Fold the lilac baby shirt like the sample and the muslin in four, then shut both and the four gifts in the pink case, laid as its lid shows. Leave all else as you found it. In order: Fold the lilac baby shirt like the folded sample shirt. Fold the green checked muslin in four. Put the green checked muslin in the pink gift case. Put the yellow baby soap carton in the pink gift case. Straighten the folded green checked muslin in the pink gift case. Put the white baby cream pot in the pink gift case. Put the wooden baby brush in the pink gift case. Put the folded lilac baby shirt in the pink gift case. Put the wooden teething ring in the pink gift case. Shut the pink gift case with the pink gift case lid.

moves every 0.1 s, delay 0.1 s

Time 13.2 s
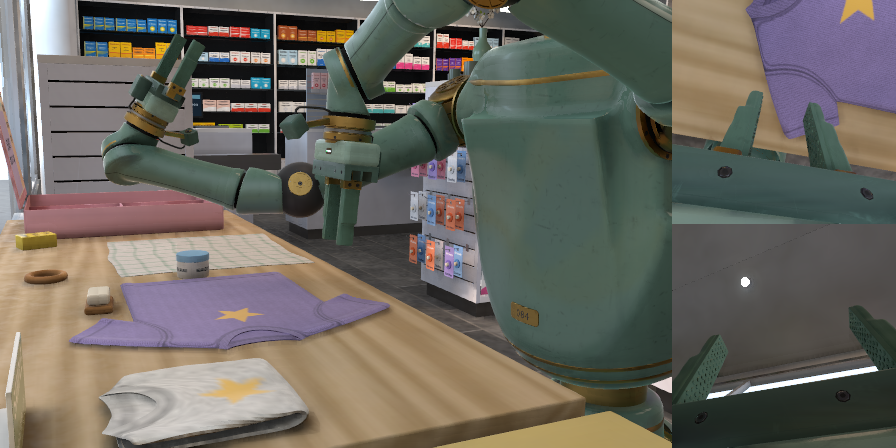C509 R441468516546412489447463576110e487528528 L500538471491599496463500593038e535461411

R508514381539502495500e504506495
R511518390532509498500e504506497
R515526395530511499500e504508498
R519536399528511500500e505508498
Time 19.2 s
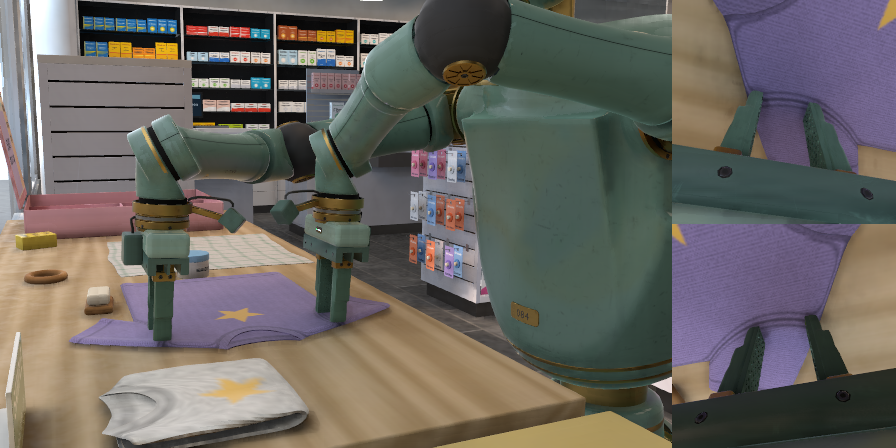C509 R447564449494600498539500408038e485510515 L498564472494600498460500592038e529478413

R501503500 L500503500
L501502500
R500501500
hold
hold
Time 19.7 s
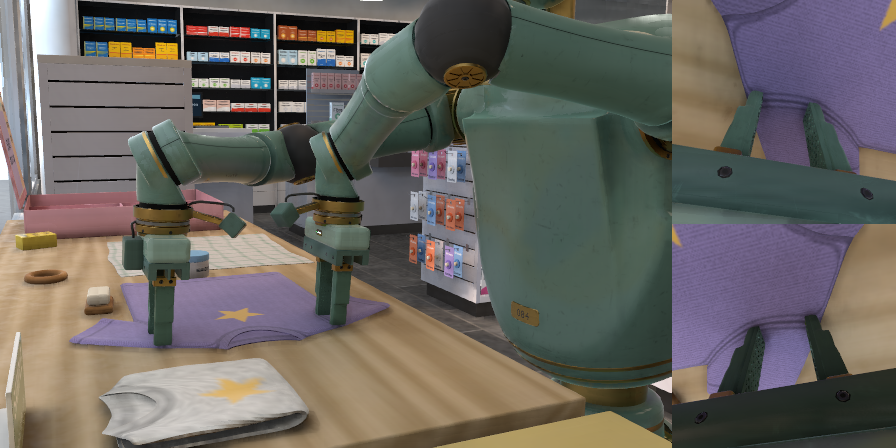C509 R447565449494600498539500408038e485511515 L498565472494600498460499592038e529478413

hold
R500501500500500500495 L500502500500500499494
R500502500500500500490 L500502500500500500490
R500502500500500500490
L501502500499500500497
R500502500500500500497
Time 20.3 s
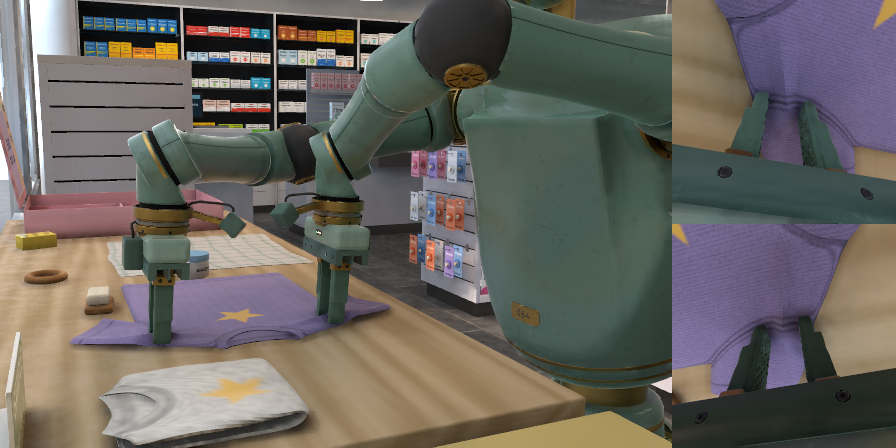C509 R447565449494600498539501408027e485511514 L498565472494600498460499592026e529478413

hold
hold
R500502500500500500496 L501502500500500500495
hold
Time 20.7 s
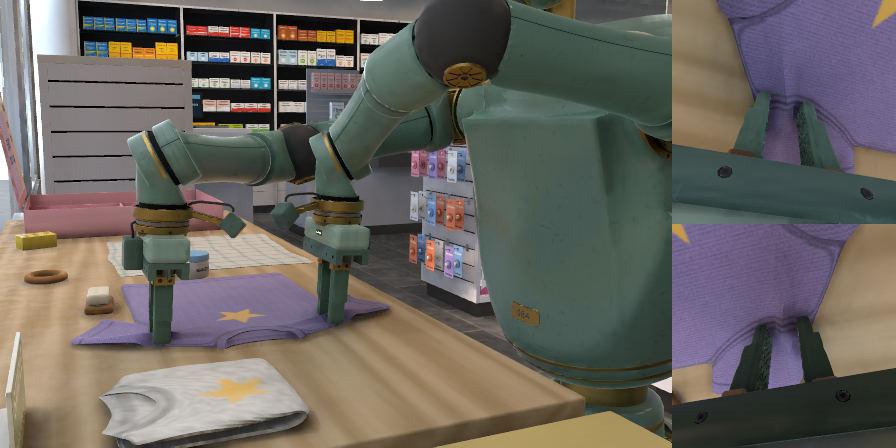C509 R447565449494600498540501408021e485511514 L498565472494600498460500592021e529478413

R501502500500500500497 L501502499500500499497
hold
R500502501
hold
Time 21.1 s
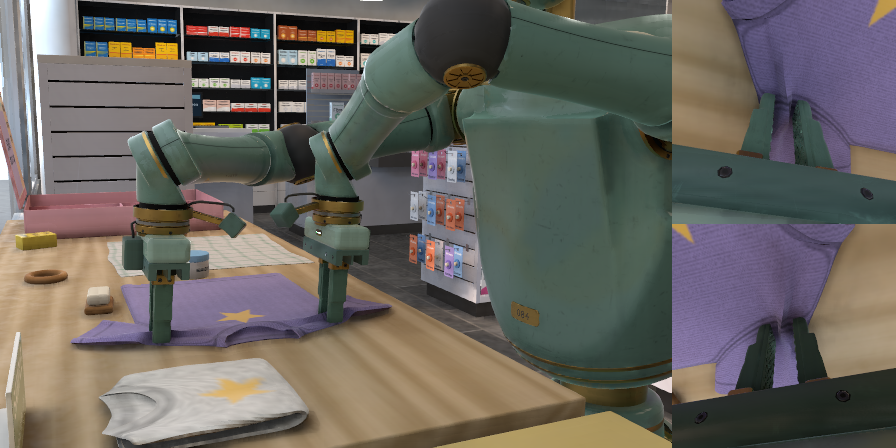C509 R447565449494600498540501408018e485511514 L498565472495600498460500592018e529479413

R500502500500500500496 L500502500500500500496
hold
hold
hold
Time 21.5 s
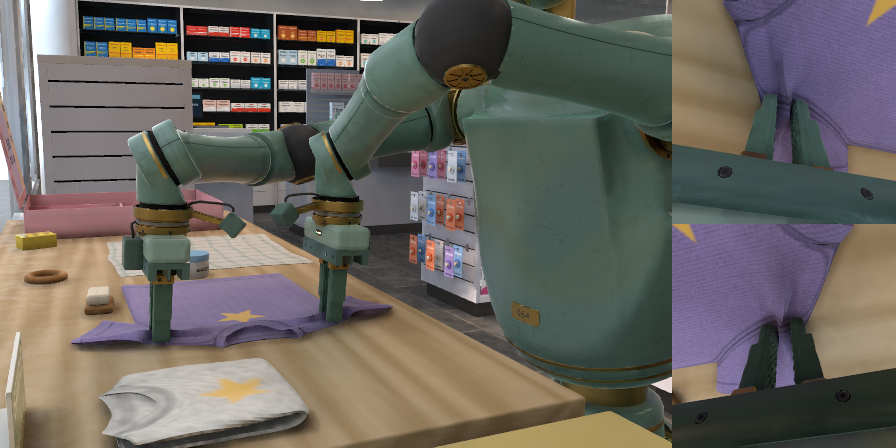C509 R447565449494600498540501408014e485511514 L498565472495600498460499592014e529479413

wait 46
R500502500499500500493 L500502499499500500493
R500502500499500500493 L500502499499500500493
R500502501500500500495 L500502500500500500495
hold
hold
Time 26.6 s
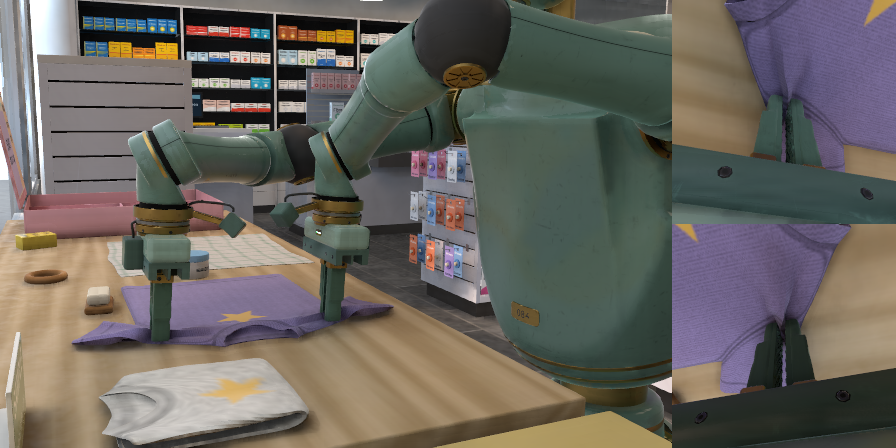C509 R447565450494600498540500408004e485511515 L498565472494600498460500592005e529479413

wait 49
R500497500 L501498500
R500491501 L501493500
R500484501 L500485501
R501479501 L501479501499500501500
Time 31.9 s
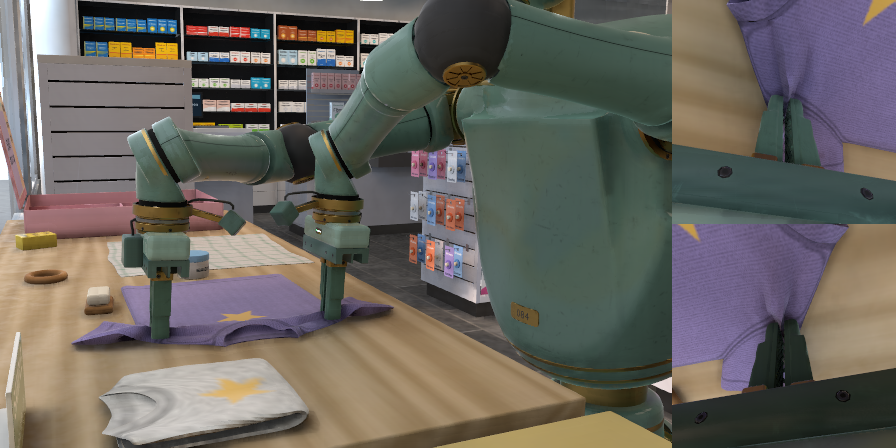C509 R447564450494600498540500408004e484510515 L498564472495600498460500592004e529478413

R501473501499500501500e495484505 L501474502
R500469502 L500470502499500501500
R500467503499500502500 L499467503
R500467503 L500467502499500501500
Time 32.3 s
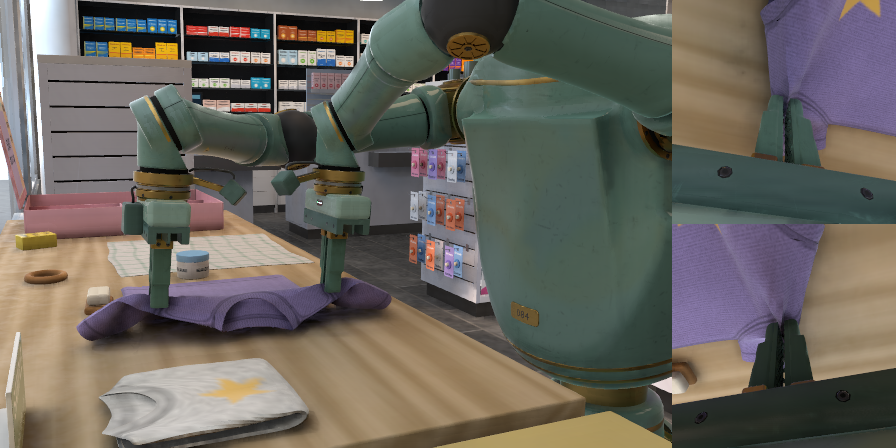C509 R447553450493600497540500408004e483504517 L498553472493600497460500592004e531471413

R500467503500500502500 L500467503500500502500
R500466503 L500467502499500502500
R499465505499502502500 L500465502499502502500
R498463507498504502500 L501463502498504502500
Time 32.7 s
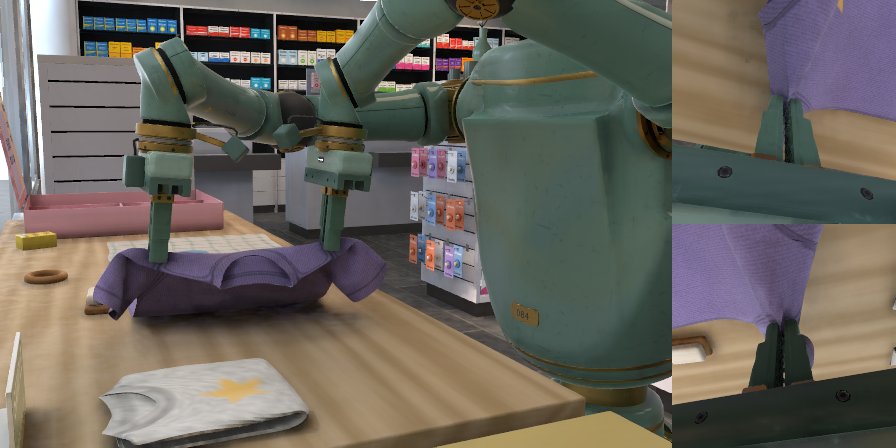C509 R446539451490599497540501408004e481497519 L498539473491599496460500592004e534462414

R498463510498506502500 L502463501498505502500
R498462512498507502500 L502463499498507502500
R497462514498508502500 L501463497498509502500
R497463515497510502500 L501463496497510503500
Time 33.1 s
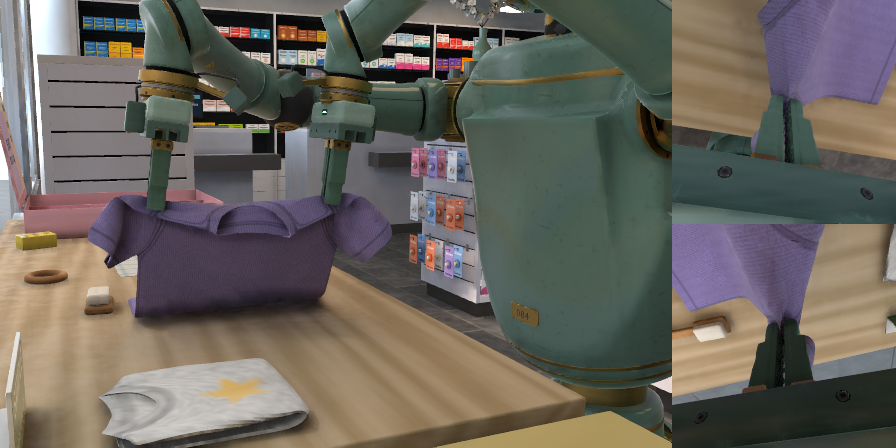C509 R445522456486599494531499405004e480486524 L498522473487599495469501595004e540452413

R497466515497511503500 L502466495496510503500e509489496
R497468514497511503500 L502469493496510503500e509490495
R497472513497510502500 L501473491496511502500
R497475511496511502500 L500475489496511502500
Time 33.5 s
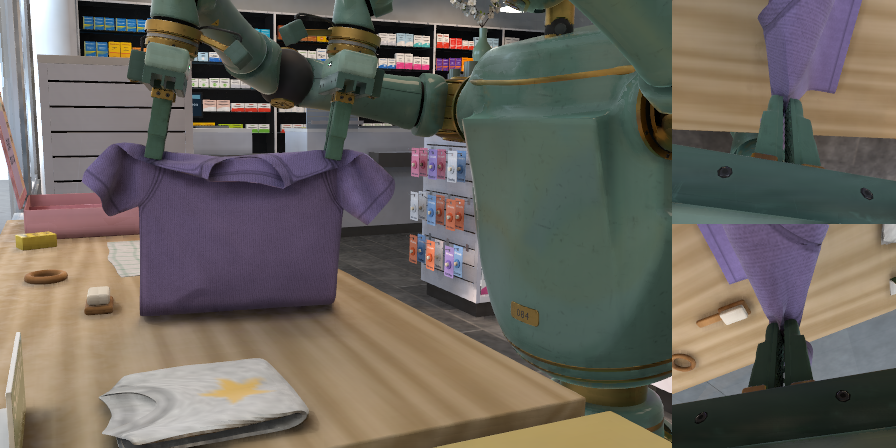C509 R443508462481598492516495401004e480478530 L498508470481598492484505599004e544447411

R497478511496512503500 L498477487496512503500
R495478511495513503500 L496478485495513503500
R494480510494514503500 L493480482494514503500
R492481510494515503500 L490482481494514503500
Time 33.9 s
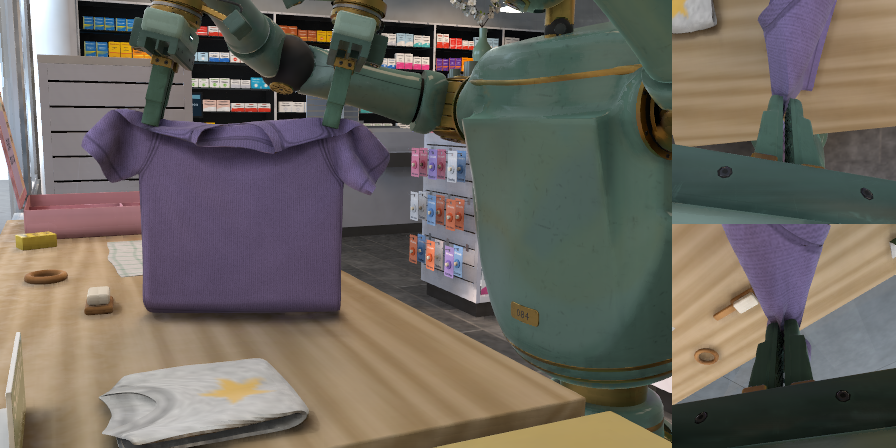C509 R441498466476596489499489401004e480473535 L497499465476597490502511599004e547445407

R492485511494515503500 L489486479493515503500
R493488510494515503500 L488489480493515502500
R494492510494515502500 L487492481493514502500
R495495509494514502500 L487496482494513502500
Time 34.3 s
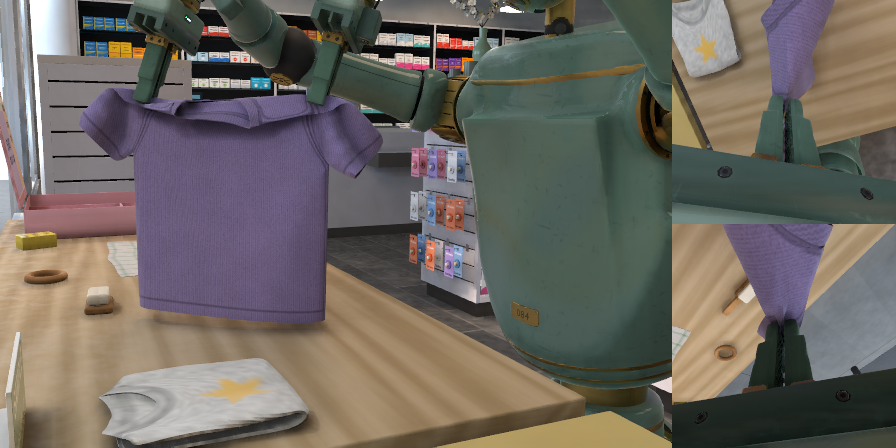C509 R438493471469594487478480405004e480471540 L492493456470594487522520595004e547448402

R496497508494513502500 L487498481494513502500
R497498508494513501500 L486498482493513502500
R498498508494513501500 L485498483493513502500
R498498508493513501500 L485498483493513501500
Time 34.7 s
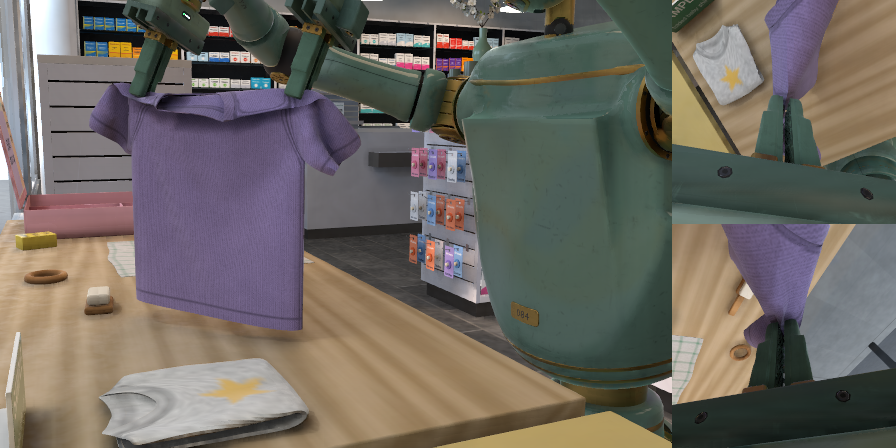C509 R436492474465592485460471413004e480471545 L486492449465592485540529587004e546452398

R498498506493513501500 L484498483493512501500
R498498506493513501500 L483499483493512501500
R499498506493513501500 L483499484493513501500
R499498505493512501500 L482499484493512501500e493516496
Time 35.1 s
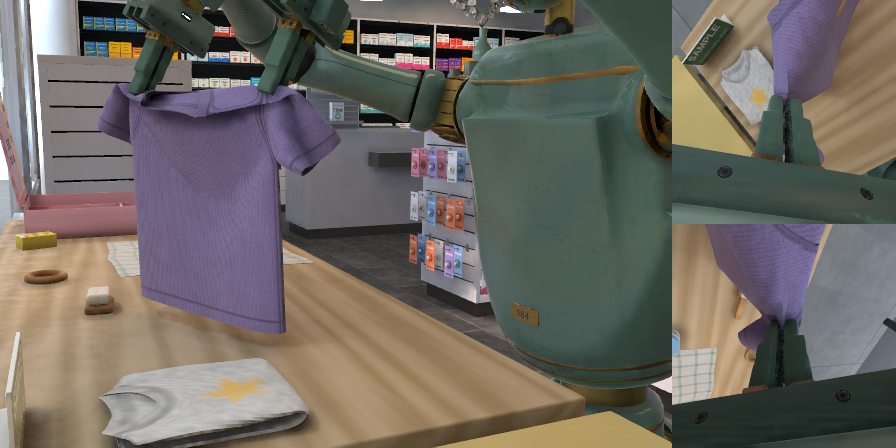C509 R435491477460590483446462425004e480471549 L479492441461590483554538575004e544458395

R500499504493512501500 L481498484493512501500
R500499504493512500500 L481499485493512501500
R500498503493512500500 L481498486492512501500
R500498503493512500500 L480499486492512501500
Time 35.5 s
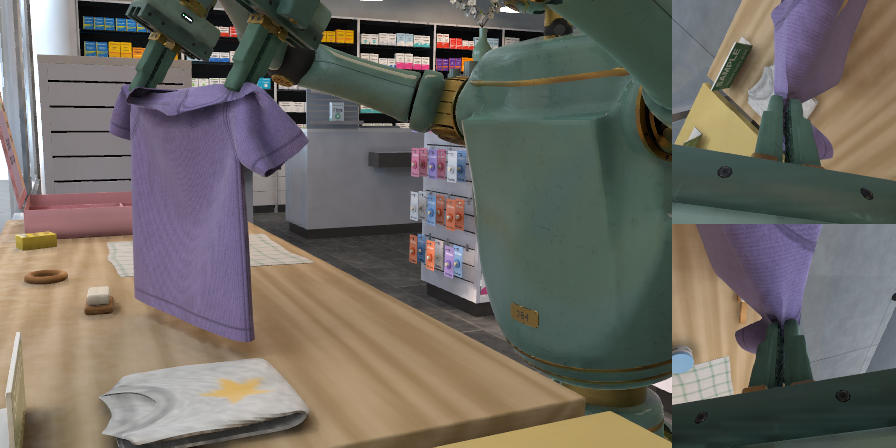C509 R435491478457588481435455438004e481471552 L471491436458589482565544562004e542462394

R500499502493512500500 L479499486493511501500
R500499501493511500500 L479499487493511500500
R501499500494510499500 L481499490493510500500
R501499500495508499500 L484499492495508500500
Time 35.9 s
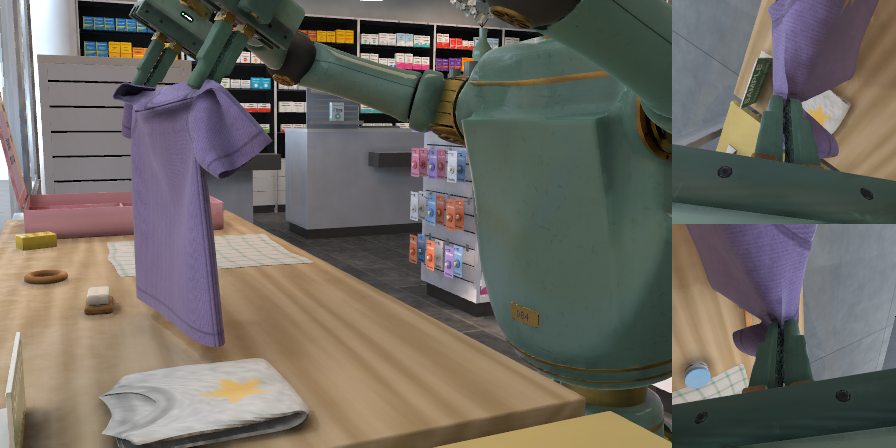C509 R434491479453586480426450455004e481471554 L462491430454587480574549545004e539467396

R500499500496506500500 L489499494496506501500
R500499500498504500500 L492499496497504501500
R501499500499502500500 L496499498
hold
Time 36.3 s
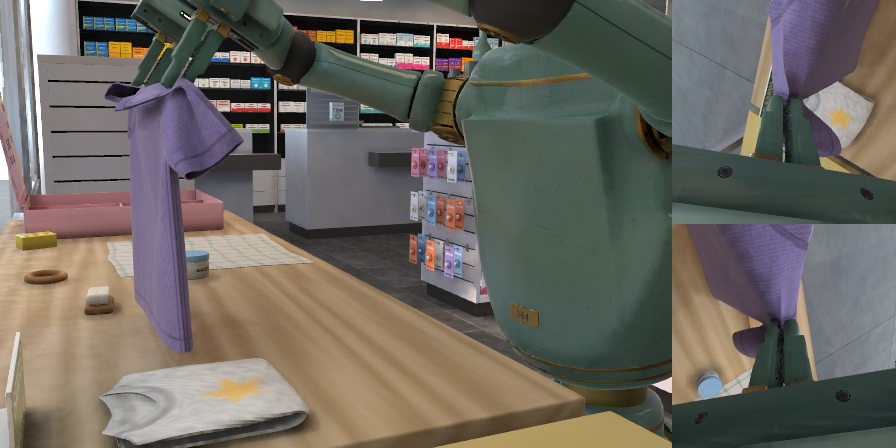C509 R434491478452585480422448466004e481471555 L457491427452585480578552534004e537470398

hold
hold
hold
hold
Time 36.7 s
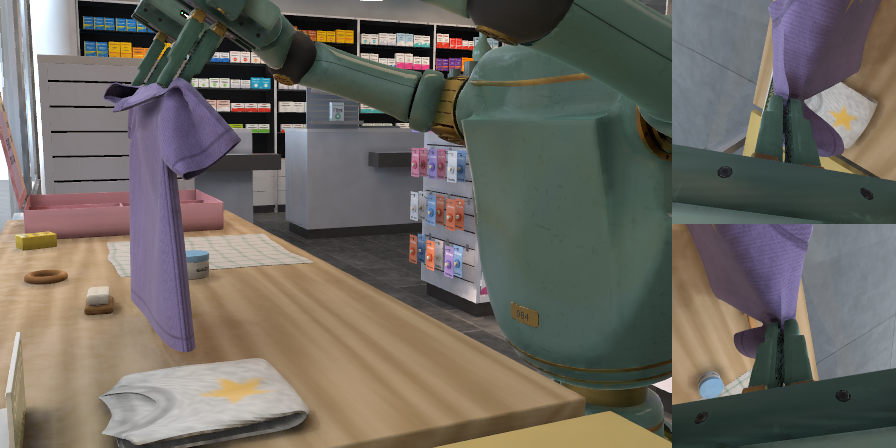C509 R434491478452585479422448466004e481471555 L456491427452585480578552534004e537470398

R501499502 L501498500
hold
L502499501
hold
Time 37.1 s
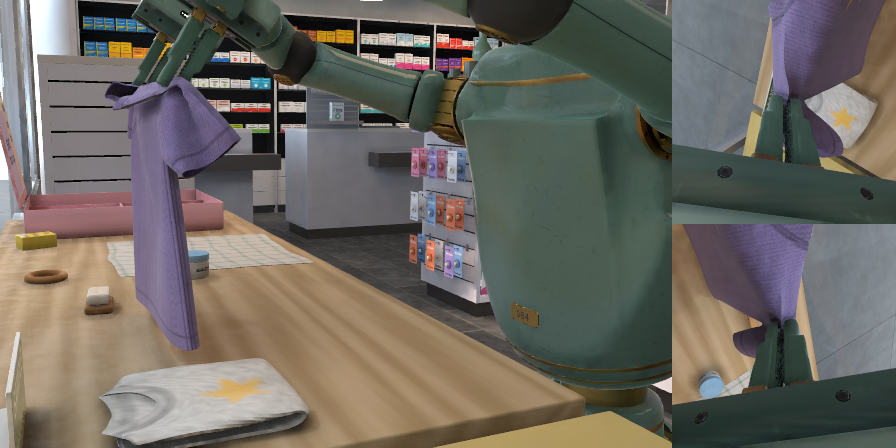C509 R434491479452585479422448466004e481471555 L456491427452585480578552534004e537470398

hold
hold
hold
hold
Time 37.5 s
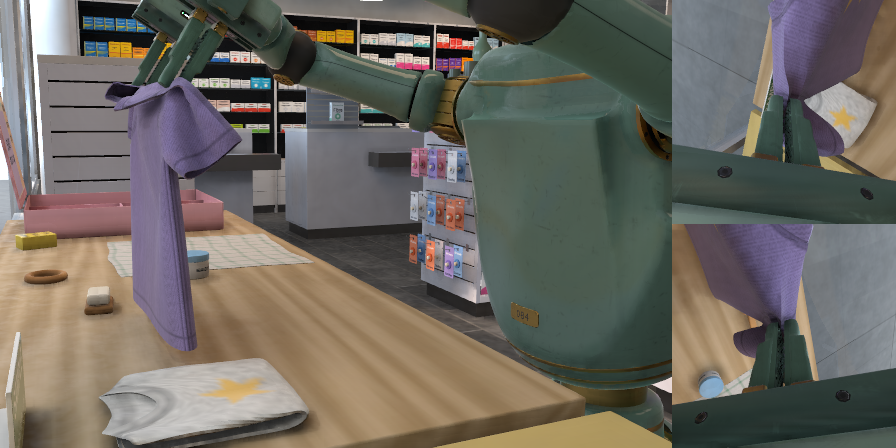C509 R434491479452585479422448466004e481471555 L457491427452585480578552534004e537470397

hold
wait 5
L500500500
R500500500e502496501 Le499501501
Re502494502 Le501499501
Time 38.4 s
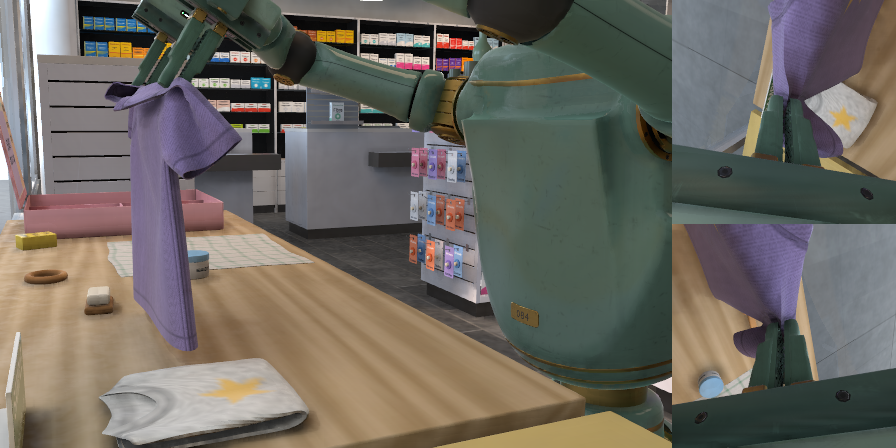C509 R434491479452585479422448466004e481470555 L456491427452585480578552534004e537470398

Re503493502 L501500500e502496501
R502500501500501500500e503494502 Le503495500
Re503494502 Le503495500
R500502500e503493502 Le504494501
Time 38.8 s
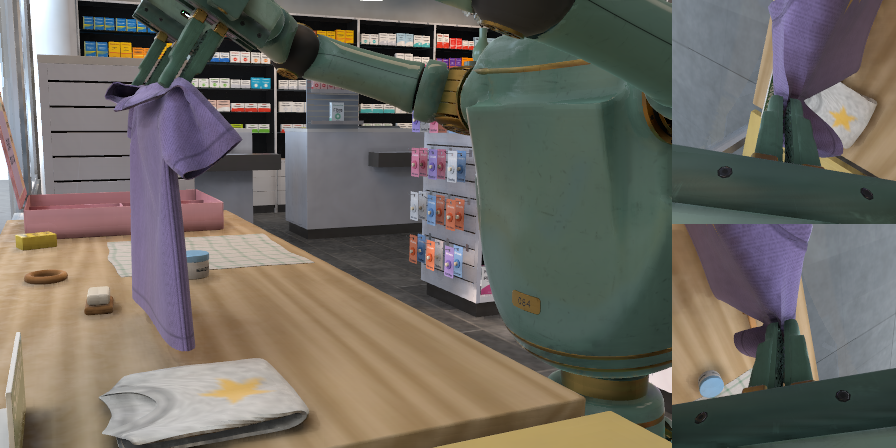C509 R435491479452585480422448466004e482468556 L457491427452585479578552534004e538469398

Re504491502 Le505492502
R501499500e505489502 L502499500e505491502
Re505489502 Le505491502
Re505489502 Le505491502
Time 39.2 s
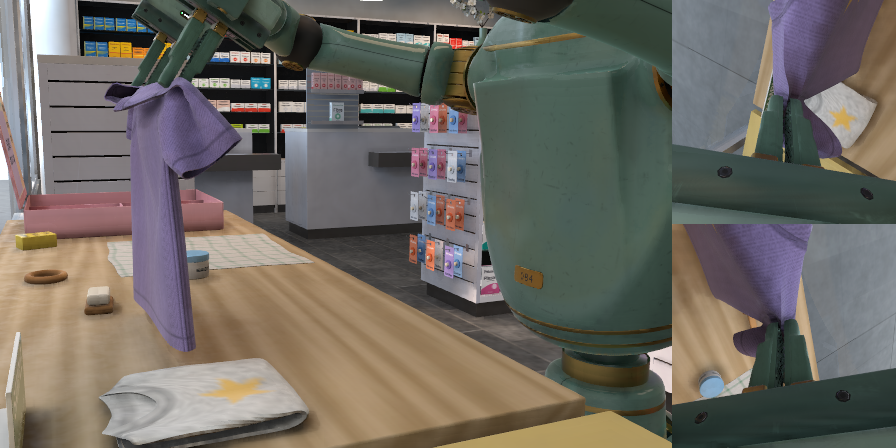C509 R435491479452585480422448466004e484463556 L457491427452585479578552534004e540465399

R500500501e504490502 Le505491502
R501499501e504491502 L501499500e504492502
R501498501e503492502 Le503493502
Re503493501 L501498500e503493502
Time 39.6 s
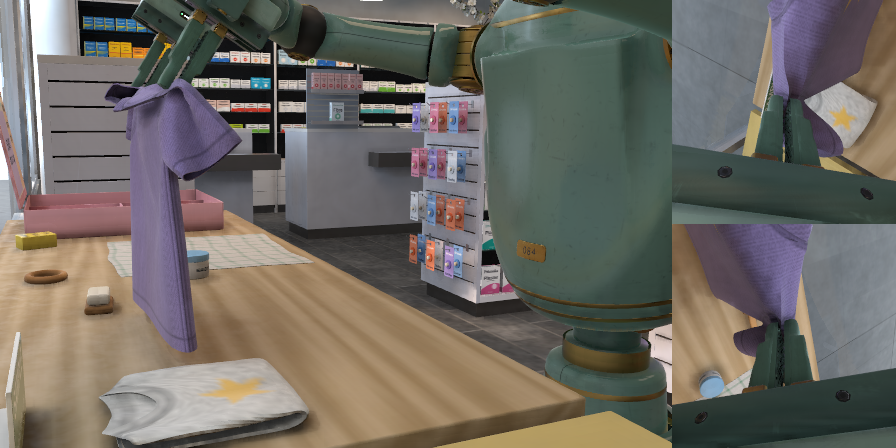C509 R435491479452585480422448466004e486460557 L457491427452585480578552534004e542462399

Le502495501
hold
hold
hold
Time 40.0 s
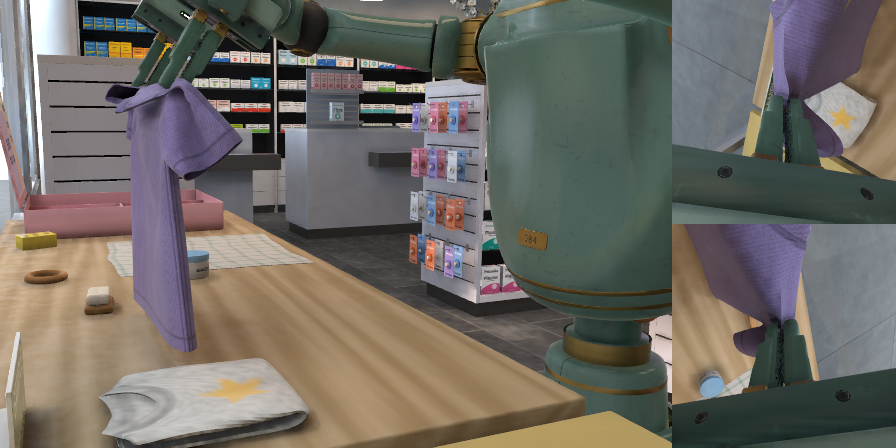C509 R435491479452585480422448466004e486458557 L457491427452585480578552534004e542460400

hold
hold
L501498500
hold
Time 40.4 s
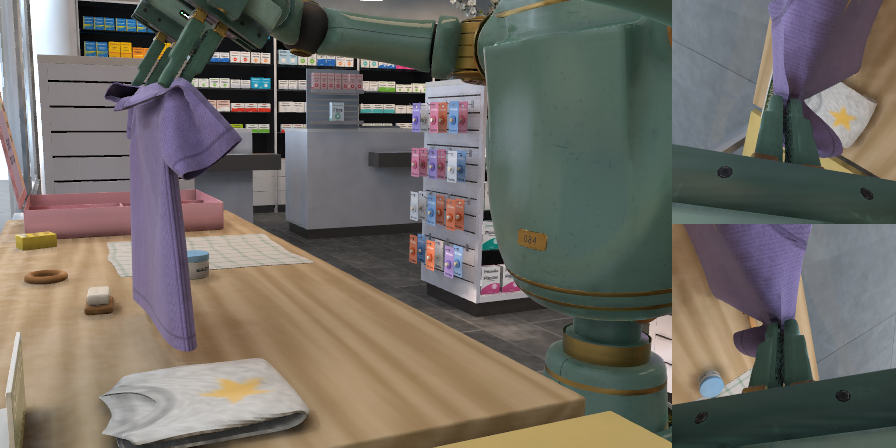C509 R435491479452585480422448466004e486458557 L457491427452585480578552534004e542460400

hold
hold
R497500499 L497499499499500500500
R493501498 L493500497499501500500
R490502497 L490502496
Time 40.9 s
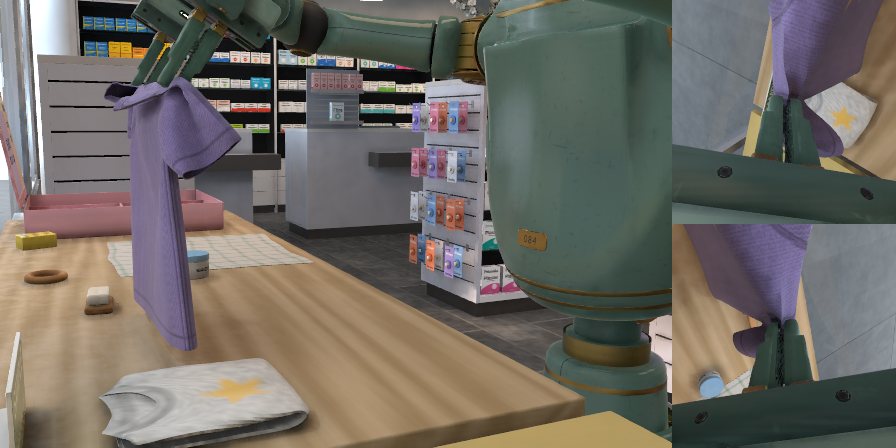C509 R434491478452585480422448466004e486458556 L456491427452585479578552534004e542460401

R490502496 L490503495
R491503496 L491504496
R493505497 L493505496
R498507499 L498507499
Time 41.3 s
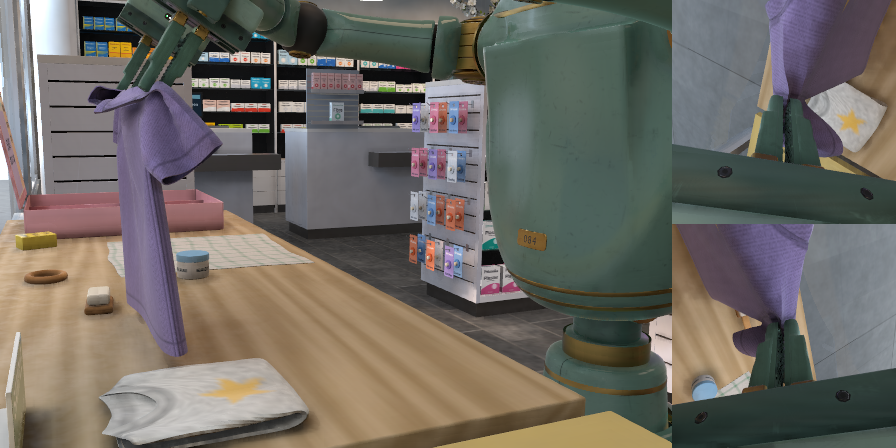C509 R429493477452585480422448466004e486460553 L451493425452585480579552533004e540461404

R504508502 L504507502
R511508505 L512508504
R516509507 L517509507
R519511509 L520511508
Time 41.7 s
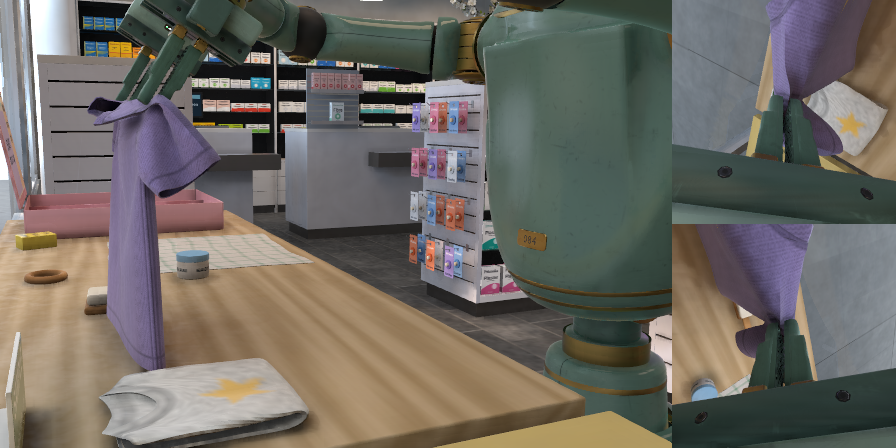C509 R431496477452585479422448466004e486461555 L453496426452585480578552533004e541463402

R521513509500500500500 L520513509
R522515510 L522515509
R523517510 L524517509
R525518510 L525519510
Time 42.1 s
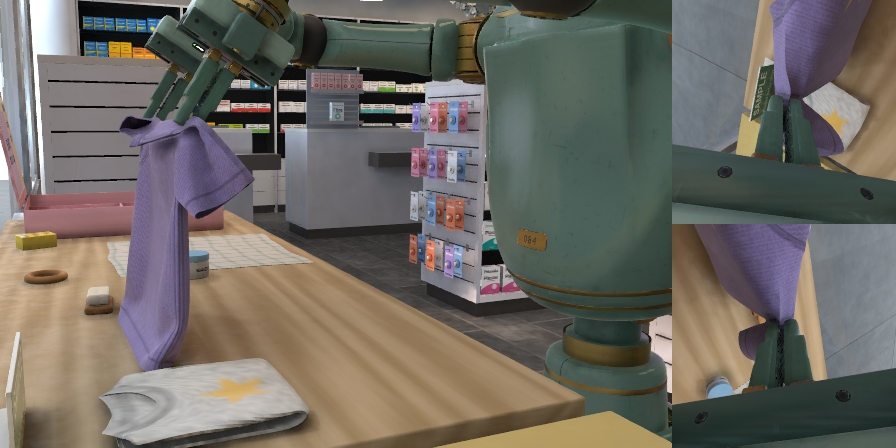C509 R440502481451585479422447466004e487464564 L462502430451585479578553533004e545466395

R527520511e504504517 L526520511
R526521511 L526520511
R525522511 L526521511
R524523510 L525523510
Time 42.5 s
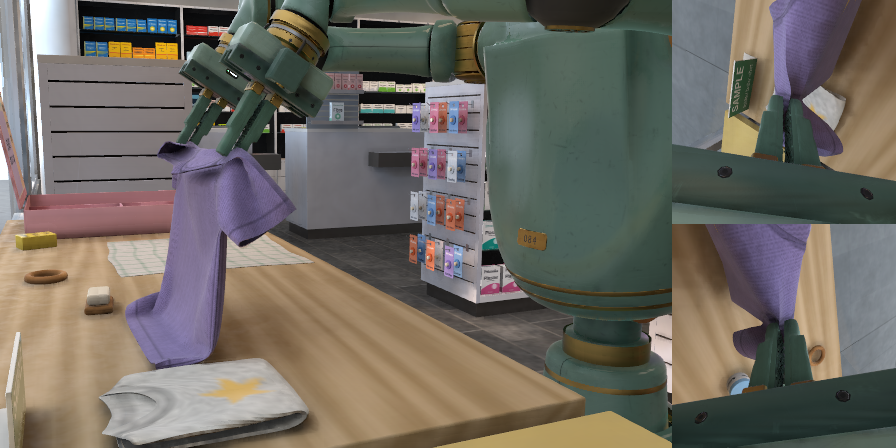C509 R451511486452585479422447466004e489467570 L473510434451585479578553533004e548470391

R524524510 L524524510
R523524510 L523525510
R523526510 L523525509
R522527510 L523527509
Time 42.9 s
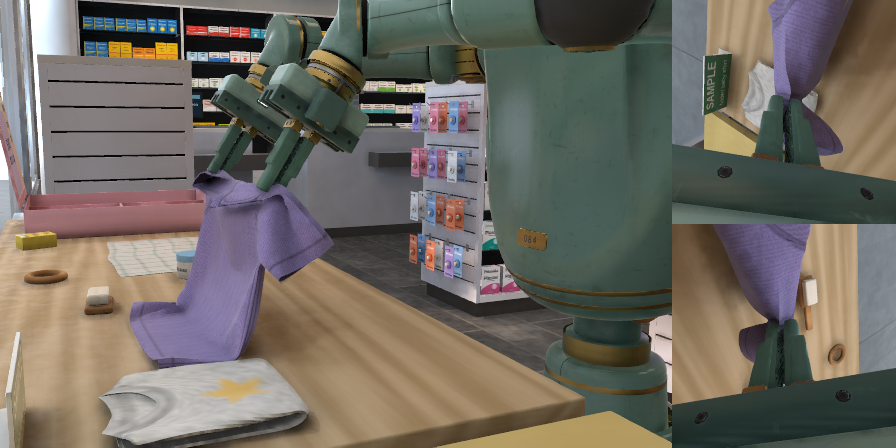C509 R460520489452585479422447466004e490470574 L482519438451585479578553533004e549473389

R522526509 L522526509
R521526509 L522526509
R522525509 L522525509
R521524509 L521524509
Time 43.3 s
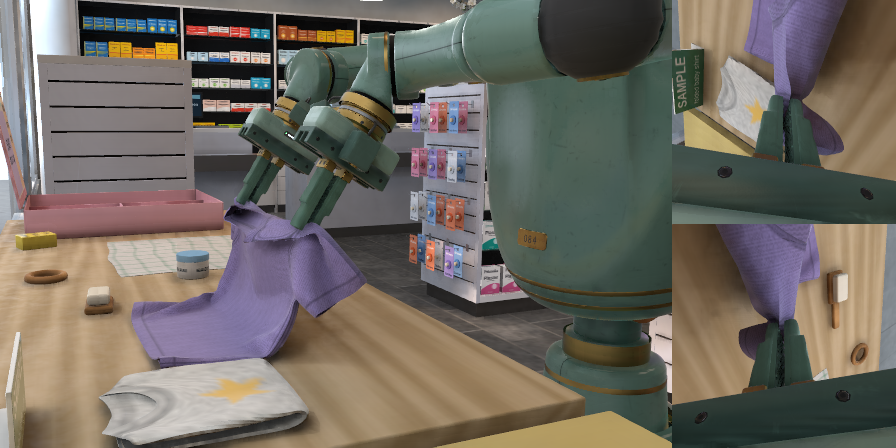C509 R470532494452585479422447466004e492477578 L492532442452585480578552533004e551481388

R521525509 L521524509
R520524509 L521524509
R520524509501500500500 L521524508
R519522509 L520522508
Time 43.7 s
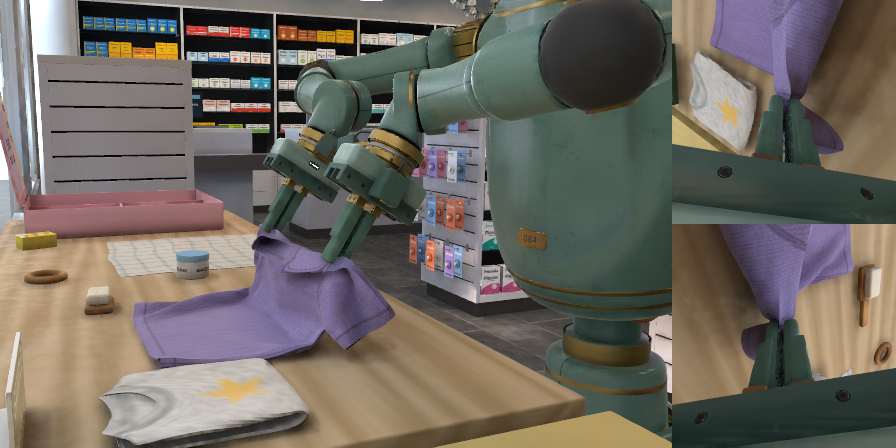C509 R477541497452585479422448466004e494482580 L500541445452585480578552533004e551485389

R519521508 L519521508
R518519508 L517519507
R516517507 L517517506
R515516507e503507501 L516515506500500499500
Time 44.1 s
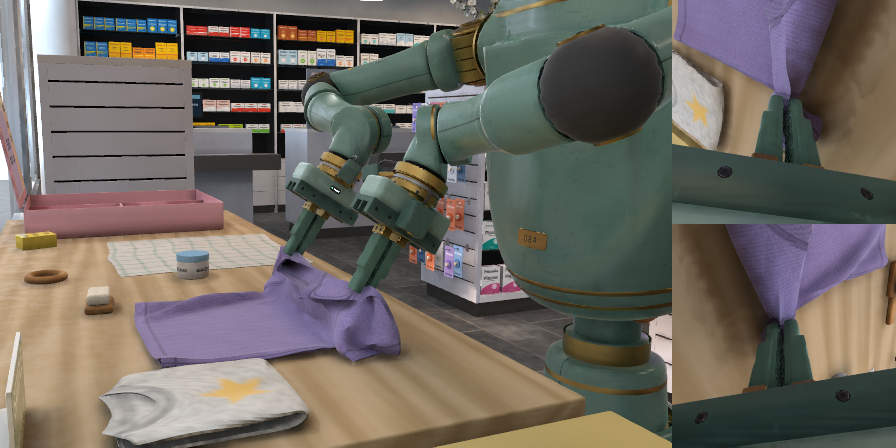C509 R486551501452585479422448466004e496489582 L508551449452585480578552533004e552493391

R515515507501501499500 L515515506500500498500
R513512505 L512512505
R510509504501500498500 L510509504500500498500
R507506503 L508505503
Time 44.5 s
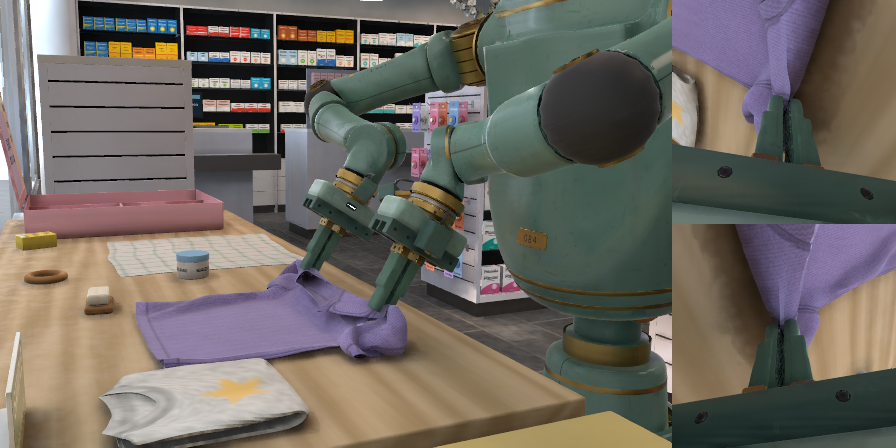C509 R491556503453586480421449466004e497491582 L513556451453586480579551533004e553496392

R505504503 L506504502
hold
hold
hold
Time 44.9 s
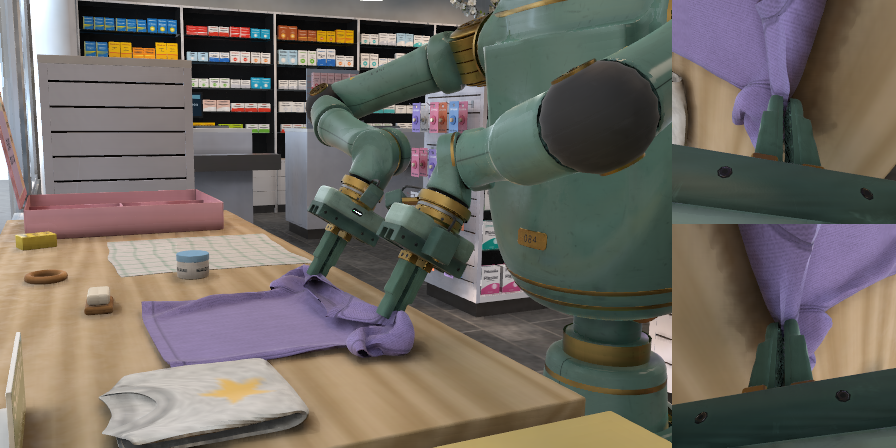C509 R493558504454586480421450466004e497492582 L516558452454587480580550533004e553497393

hold
hold
hold
L500500499
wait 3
R501499500500500500521 L501499500500500500521
